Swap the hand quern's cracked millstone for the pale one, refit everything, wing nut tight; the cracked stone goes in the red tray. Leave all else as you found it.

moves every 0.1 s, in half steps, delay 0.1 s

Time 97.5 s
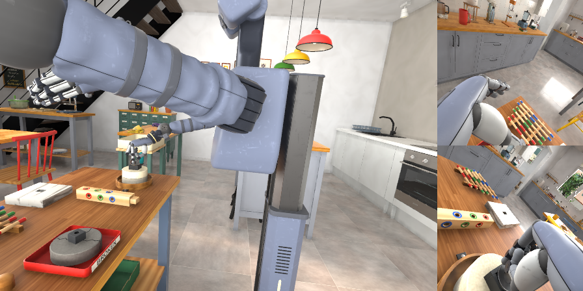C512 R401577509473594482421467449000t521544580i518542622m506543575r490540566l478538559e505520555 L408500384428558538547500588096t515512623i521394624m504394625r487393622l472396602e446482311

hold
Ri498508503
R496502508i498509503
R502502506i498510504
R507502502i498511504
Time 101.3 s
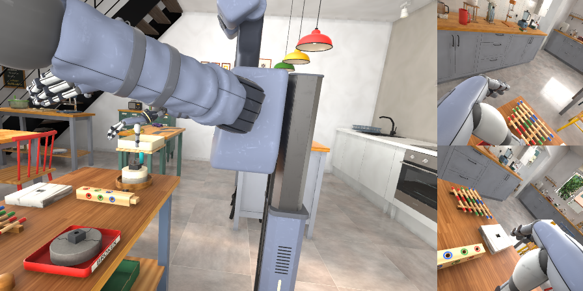C512 R398549493472594482421467449096t515487623i521605624m504606625r487606622l472604602e498515555 L408500384429559538547500588096t515512623i521394624m504394625r487393622l472396602e446482311

hold
hold
hold
hold
hold
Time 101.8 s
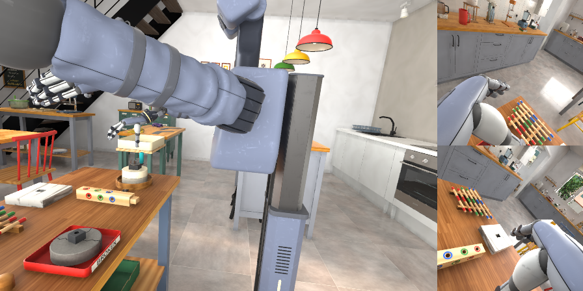C512 R398549493472594482421467449096t515487623i521605624m504606625r487606622l472605602e498515555 L408500384428559538547500588096t515512623i521394624m504394625r487393622l472396602e446482311

done
